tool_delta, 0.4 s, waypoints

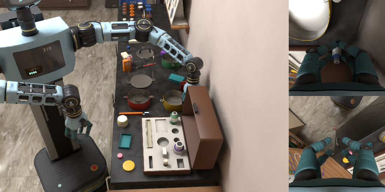R -264 870 706, 0 100 0, 57 0 82, 24, tips 19 -20 131, 19 20 131, -19 20 131, -19 -20 131. L 238 949 960, 1 97 -26, 100 0 5, 1, tips 19 11 128, 19 -6 127, -19 -19 131, -19 18 131. Base. Camera 1013, 0 68 74, 100 0 0

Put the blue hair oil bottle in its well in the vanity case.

R500500500t500499500i500500500m500500500r500500500 L487499434500500501499t500494497i500509495m500522491r500479491 B500500500
